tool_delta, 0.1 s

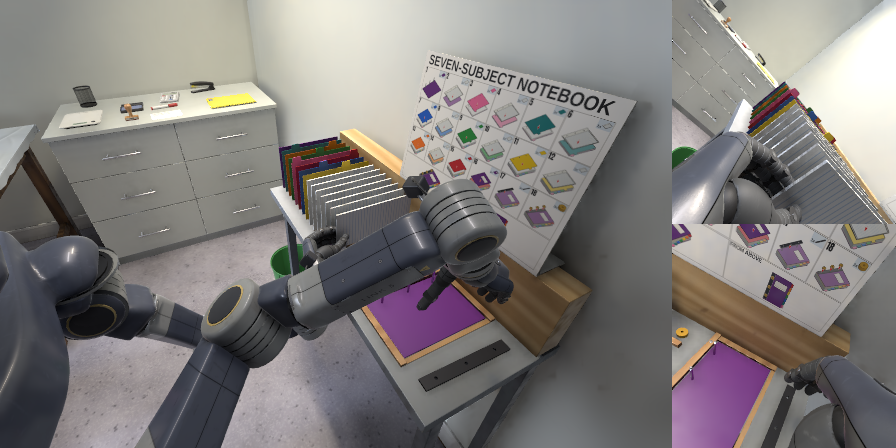R 185 414 367, -18 97 14, 90 10 43, 96, tips 15 -12 123, 21 106 124, 4 106 125, -13 107 122, -28 104 102. L 5 498 628, 71 0 71, 71 0 -71, 13, tips 15 -33 125, 21 -61 125, 4 -60 126, -12 -62 122, -28 -63 109. Base. Camera 594, 0 60 80, 100 1 0

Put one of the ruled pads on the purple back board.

R500500500 L500501502500500500501m500498500l500500500 B500500500
